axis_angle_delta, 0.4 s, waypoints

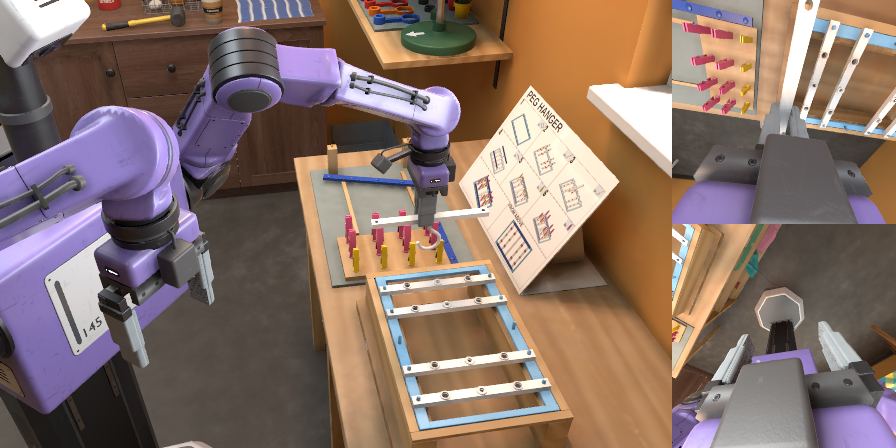R 346 -97 424, 0 0 -100, 0 -100 0, 94. L 409 457 228, 0 1 -100, 62 -78 -1, 15. Base. Camera 752 -411 910, -42 68 -60, 86 51 -2

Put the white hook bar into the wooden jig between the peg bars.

right position: 0.0 0.1 0.0
left position: 9.4 -11.1 -1.3; rotation: -0.94 -0.33 0.03 0.5; gripper: 0.9
